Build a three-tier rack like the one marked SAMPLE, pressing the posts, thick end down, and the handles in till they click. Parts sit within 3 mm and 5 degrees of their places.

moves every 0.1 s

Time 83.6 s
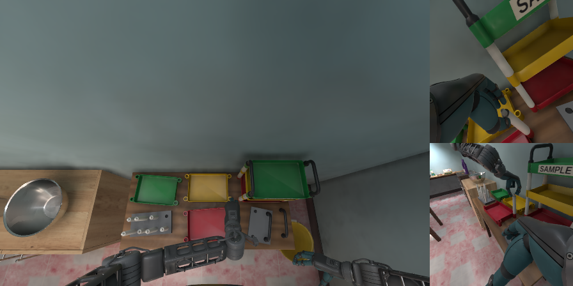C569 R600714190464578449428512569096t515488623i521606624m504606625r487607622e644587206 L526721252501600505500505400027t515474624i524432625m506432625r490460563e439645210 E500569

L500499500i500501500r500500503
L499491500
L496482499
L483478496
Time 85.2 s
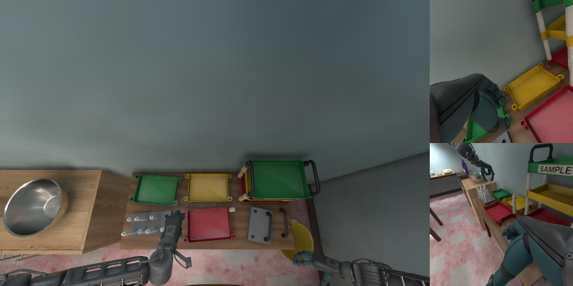C569 R600714190464578449428512569096t515488623i521606624m504606625r487607622e644587206 L463707237501600502500502400026t515474624i524433625m506433625r490460566e381618202 E500569

L445503487499500500500
L445504486
L445506487499500500500
L446509487499500501500
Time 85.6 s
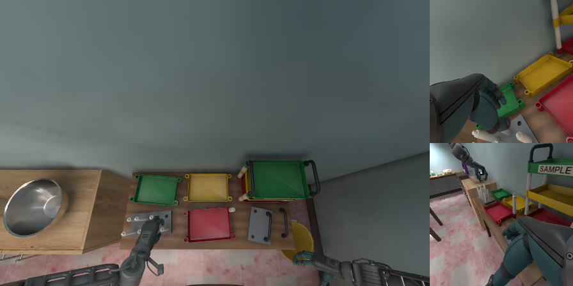C569 R600714190464578449428512569096t515488623i521606624m504606625r487607622e644587206 L441709232501600501500501400026t515474624i524433625m506433625r490460566e370602201 E500569

L449513488
L462515491499500500500
L476516495
L490510499
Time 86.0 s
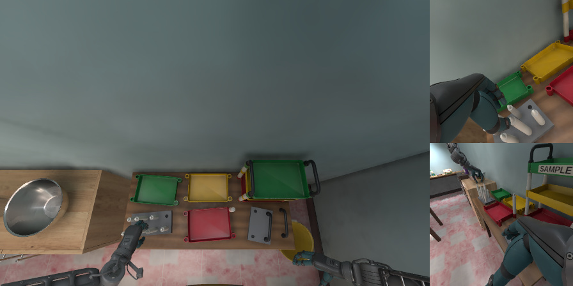C569 R600714190464578449428512569096t515488623i521606624m504606625r487607622e644587206 L424714228501600500500500400026t515474624i524433625m506433625r490460566e367595201 E500569

L497504499
hold
hold
L502510500500499501500
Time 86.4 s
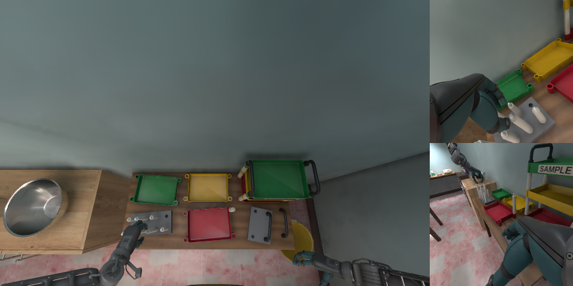C569 R600714190464578449428512569096t515488623i521606624m504606625r487607622e644587206 L423715228500600500500500400026t515474624i524433625m506433625r490460566e367596201 E500569

L502520501
L502525501
L500522501
L499514500e505510502
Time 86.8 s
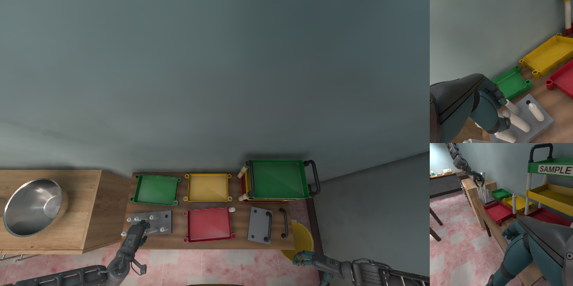C569 R600714190464578449428512569096t515488623i521606624m504606625r487607622e644587206 L424724228500600500501500400026t515474624i524433625m506433625r490460566e370603200 E500569

hold
hold
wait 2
L500500500
Lt500496500i500505500m500504500
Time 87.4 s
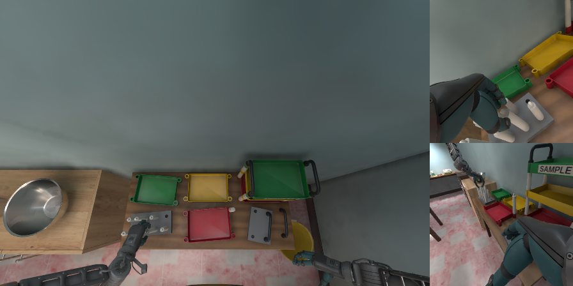C569 R600714190464578449428512569096t515488623i521606624m504606625r487607622e644587206 L424725228500600500501500400026t515474624i524433625m506433625r490460566e371603201 E500569

hold
Lt500496500i500505500m500504500
Lt499496500i500505500m500504500
Li500505500m500504500
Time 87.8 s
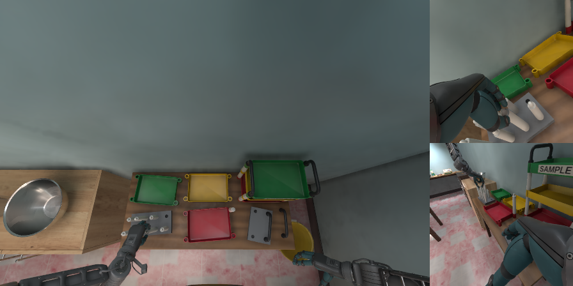C569 R600714190464578449428512569096t515488623i521606624m504606625r487607622e644587206 L424725228500600500501500400016t515469624i524439626m506438625r490460566e371603201 E500569

Lt500496500i500506500m500504500
Lt500496500i500506500m500504500
Lt500496500i500506500m500504500
Lt500496500i500506500m500505500
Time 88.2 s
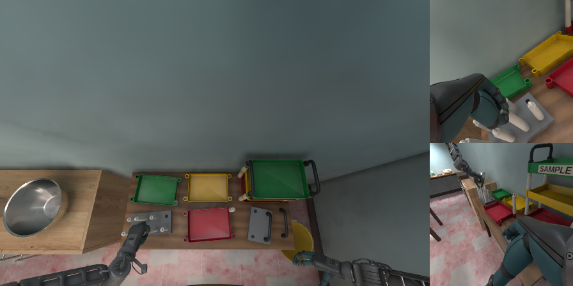C569 R600714190464578449428512569096t515488623i521606624m504606625r487607622e644587206 L424725228500600500501500400006t515465624i524445626m506443625r490460566e371604201 E500569

Lt500501500i500502499m500505500
Lt500501500i499501499m500502500
Lt501494498i499504498m500501499
Lt502488497i499503499m500501499r500499498
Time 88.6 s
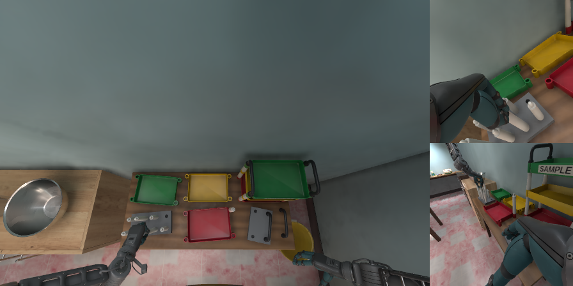C569 R600714190464578449428512569096t515488623i521606624m504606625r487607622e644587206 L424725228500600500501500400003t514467625i523450626m506446625r490460566e371603201 E500569

Lm500501499r500500497
L500494500t502489497m500504498r500500497
L500483500r500500497
L500468500t501491497r500500497
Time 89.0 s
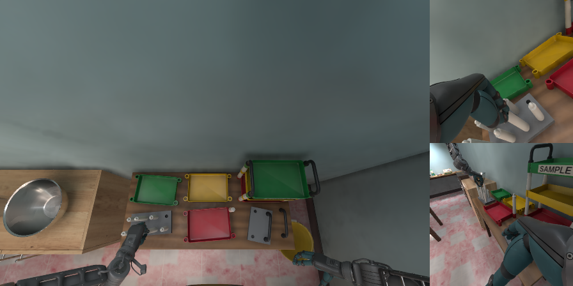C569 R600714190464578449428512569096t515488623i521606624m504606625r487607622e644587206 L424722228500600500501500400001t515464624i523451625m506445625r490460562e369601201 E500569

L501454500r500500497
L506446499
L513445499t502490497m499506497r500499497
L523449498501500500500t502489497i500502499
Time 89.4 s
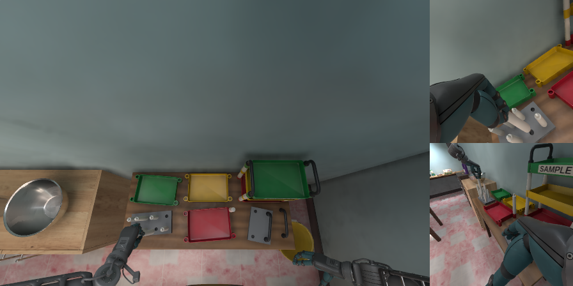C569 R600714190464578449428512569096t515488623i521606624m504606625r487607622e644587206 L426702228499600500501500400001t514463624i523451625m506445625r490459559e364588203 E500569

L533455498t502488496i500503499m499507497r500499498
L543464497501500499500r500499498
L550474497i499501499
L555484495501500499500r500499499e517544491
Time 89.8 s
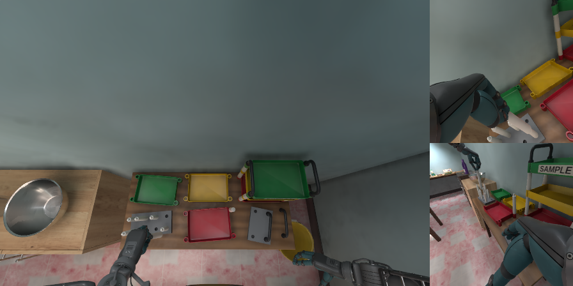C569 R600714190464578449428512569096t515488623i521606624m504606625r487607622e644587206 L442687227500600501501501400000t515462624i524452625m505445625r490458556e365590201 E500569

L557492495
L558498496501501500500
L558504496501501500500
L557508496
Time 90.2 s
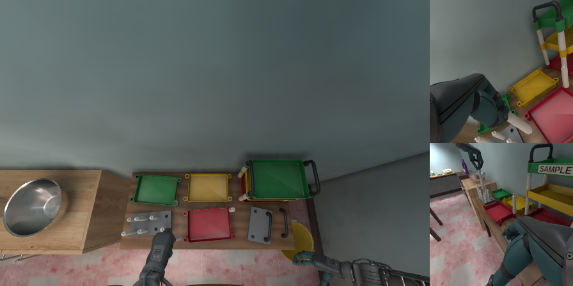C569 R600714190464578449428512569096t515488623i521606624m504606625r487607622e644587206 L466685225500600502500502400000t515462624i523453625m505445625r490457556e377613196 E500569

L557511496501500499500t500489497i500499500m500508496r500499500e548549490
L556514496e550543493
L555516496501500499500e552538494
L554519496e552532494
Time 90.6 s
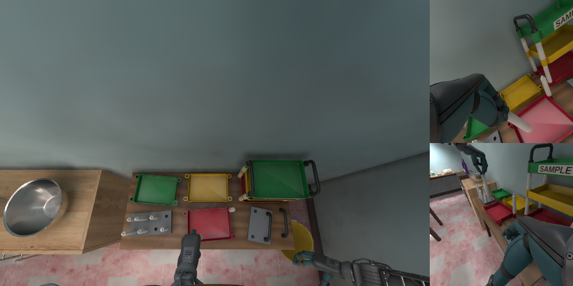C569 R600714190464578449428512569096t515488623i521606624m504606625r487607622e644587206 L489691223501600503500503400000t514462624i523453625m505445625r490457556e397631192 E500569

L554521496e552527496
L553523496501500499500e552522497
L552525496e552518498
L549527495e551514499
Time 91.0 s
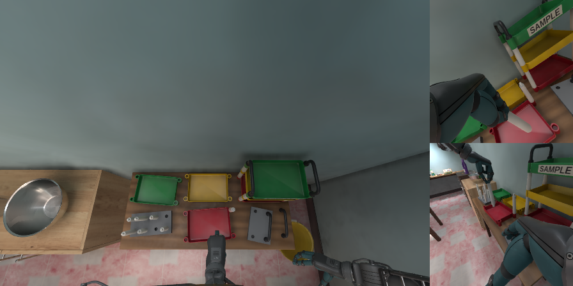C569 R600714190464578449428512569096t515488623i521606624m504606625r487607622e644587206 L511700221501600505500505400000t514462624i523453625m505445625r490457556e419641191 E500569

L547530496e550510501
L539530497
L526526499501500499500
L513518500
